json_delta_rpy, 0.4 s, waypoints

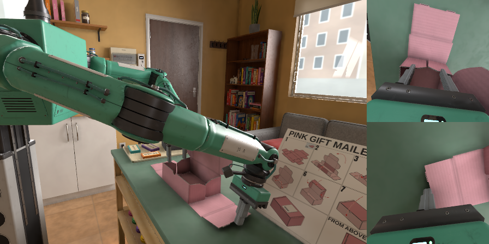R 692 -249 20, -26 -5 -96, -35 93 5, 0. L 523 101 83, 1 0 -100, 90 44 1, 66. Base. Camera 476 -792 436, 8 98 -21, 100 -8 1

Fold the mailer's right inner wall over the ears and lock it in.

{"right": {"position": {"x": -3.3, "y": 12.1, "z": 16.1}, "rotation": {"roll": 16.7, "pitch": 1.9, "yaw": 6.7}}, "left": {"position": {"x": -1.7, "y": -1.1, "z": -9.9}, "rotation": {"roll": -0.2, "pitch": 0.3, "yaw": -0.4}}, "base": {"forward": 0.0, "left": 0.2, "turn_left": 0.0}}
